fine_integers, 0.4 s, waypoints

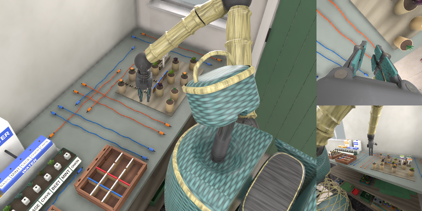R 602 -298 947, 0 1 -100, -81 -59 0, 24. Base. Camera -104 493 2060, 41 -53 -75, -78 -62 1
60215,-29812,94731,-27901,14253,120,2399,0,0,0

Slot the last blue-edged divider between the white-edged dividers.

65013,-43936,94699,-25198,18755,69,2400,-2,1,2
